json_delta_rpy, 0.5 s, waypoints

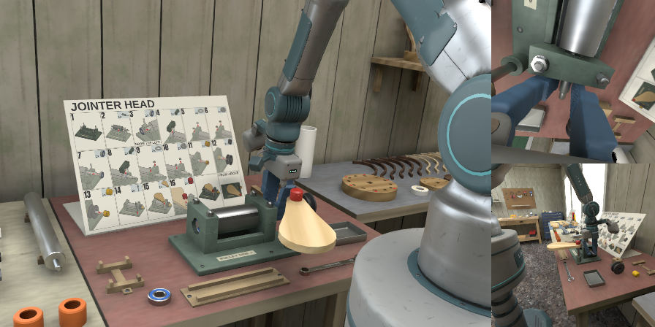R 585 -92 859, 10 0 -99, 99 -4 10, 22. Base. Camera -233 518 1283, 80 -52 -30, -53 -85 8

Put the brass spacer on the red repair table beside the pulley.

{"arm": {"position": {"x": 26.3, "y": -189.9, "z": 23.0}, "rotation": {"roll": 0.2, "pitch": -0.4, "yaw": 0.0}, "grip": 0.11}, "base": {"forward": 0.2, "left": 0.2, "turn_left": 0.0}}
